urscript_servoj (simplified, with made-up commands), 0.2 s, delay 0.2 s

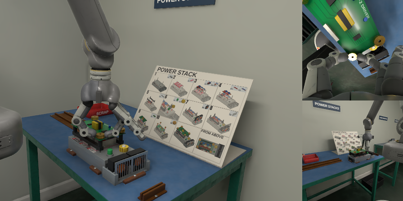R joints 27 12 12 139 -15 34 35, 391 -88 102, 0 -1 -100, 61 -80 0, 22, tips 0 -24 158, 30 122 160, 0 21 161, -30 124 157. Torso joints 747. Base. Camera -129 -564 391, 84 49 -24, 52 -85 6
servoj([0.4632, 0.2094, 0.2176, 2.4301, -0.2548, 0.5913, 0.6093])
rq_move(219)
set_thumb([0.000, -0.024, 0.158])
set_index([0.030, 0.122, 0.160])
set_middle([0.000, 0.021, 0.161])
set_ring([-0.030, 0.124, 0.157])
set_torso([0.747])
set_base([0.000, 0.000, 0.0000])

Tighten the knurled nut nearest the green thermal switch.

servoj([0.4735, 0.2088, 0.2287, 2.4313, -0.2594, 0.5905, 0.5358])
rq_move(246)
set_thumb([0.000, -0.017, 0.155])
set_index([0.030, 0.115, 0.164])
set_middle([0.000, 0.009, 0.155])
set_ring([-0.030, 0.118, 0.163])
set_base([0.000, 0.000, 0.0002])
